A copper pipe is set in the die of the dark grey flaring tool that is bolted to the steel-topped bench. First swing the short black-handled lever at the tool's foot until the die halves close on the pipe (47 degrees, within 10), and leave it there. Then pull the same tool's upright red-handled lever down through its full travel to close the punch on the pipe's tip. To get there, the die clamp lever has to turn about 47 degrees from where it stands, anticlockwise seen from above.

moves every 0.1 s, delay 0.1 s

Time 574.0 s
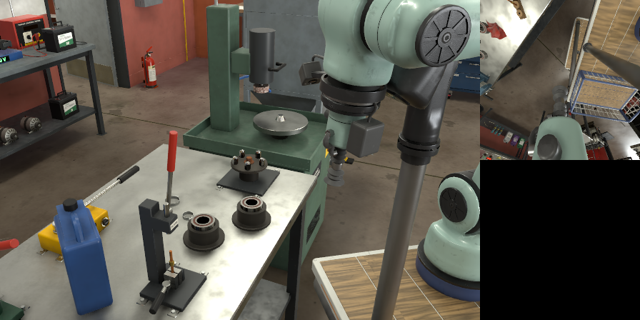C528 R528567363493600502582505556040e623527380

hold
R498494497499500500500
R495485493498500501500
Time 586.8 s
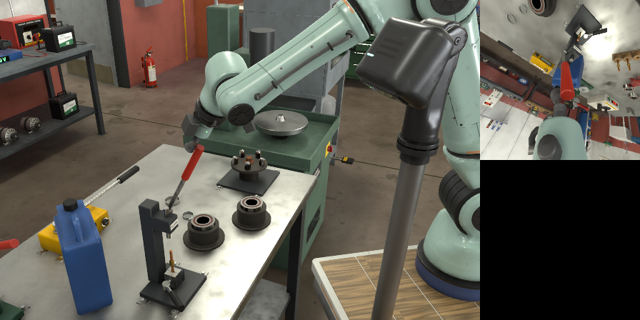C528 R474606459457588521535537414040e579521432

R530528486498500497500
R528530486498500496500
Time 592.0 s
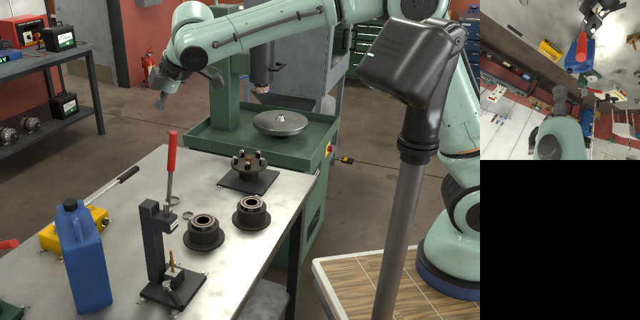C528 R456583468456587522534539414040e570525439

hold
hold
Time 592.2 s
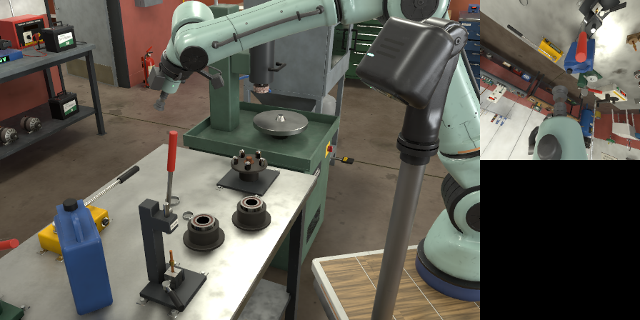C528 R456583468456587522534539414040e570525439

done
